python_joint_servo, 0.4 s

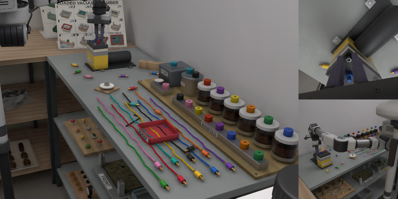R joints -70 97 87 83 83 94 -61, 753 269 141, 0 0 -100, 73 -68 0, 16. Torso joints 660. Base. Camera -174 -1436 680, 54 73 -41, 82 -58 5
arm.servo_j([-1.216, 1.697, 1.520, 1.454, 1.449, 1.639, -1.063])
arm.gripper.move(0.016)
torso.move(0.660)
base.move(0.000, 0.000, 0.000)

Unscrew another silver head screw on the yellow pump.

arm.servo_j([-1.218, 1.673, 1.491, 1.461, 1.476, 1.660, -0.182])
torso.move(0.659)
